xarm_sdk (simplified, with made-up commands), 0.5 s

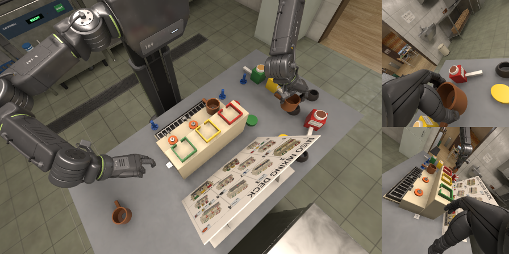R 448 -347 203, 0 0 -100, 34 94 0, 77, tips 12 -5 105, 20 84 105, 5 84 105, -8 34 56, -17 33 50. L 580 246 153, 1 0 -100, -53 -85 0, 51, tips 13 -6 104, 20 -70 105, 5 -69 105, -9 -35 47, -18 -35 43. Base. Camera 708 -269 750, -43 22 -88, 61 78 -10
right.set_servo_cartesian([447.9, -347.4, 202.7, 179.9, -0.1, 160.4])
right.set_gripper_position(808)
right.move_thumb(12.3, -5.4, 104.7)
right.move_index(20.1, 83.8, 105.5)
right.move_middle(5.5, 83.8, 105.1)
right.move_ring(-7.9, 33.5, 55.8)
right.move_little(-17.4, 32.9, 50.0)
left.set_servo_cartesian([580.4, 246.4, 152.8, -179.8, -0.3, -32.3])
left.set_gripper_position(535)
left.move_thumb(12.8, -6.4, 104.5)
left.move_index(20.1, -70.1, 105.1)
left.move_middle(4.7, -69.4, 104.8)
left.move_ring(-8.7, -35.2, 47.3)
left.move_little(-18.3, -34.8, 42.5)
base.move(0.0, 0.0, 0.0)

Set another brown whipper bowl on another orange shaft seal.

right.set_servo_cartesian([449.0, -347.9, 202.0, 179.9, -0.2, 160.4])
right.set_gripper_position(809)
right.move_thumb(12.4, -4.6, 104.5)
right.move_index(20.1, 83.0, 105.4)
right.move_middle(5.4, 83.5, 105.1)
right.move_ring(-8.0, 33.5, 55.7)
right.move_little(-17.3, 32.9, 50.1)
left.set_servo_cartesian([581.3, 245.8, 152.3, -179.8, -0.3, -32.3])
left.set_gripper_position(380)
left.move_thumb(13.8, -25.9, 102.4)
left.move_index(19.0, -59.1, 104.2)
left.move_middle(4.8, -60.1, 103.0)
left.move_ring(-8.9, -35.4, 47.2)
left.move_little(-18.0, -34.8, 42.4)
base.move(-69.3, -75.5, -0.1)
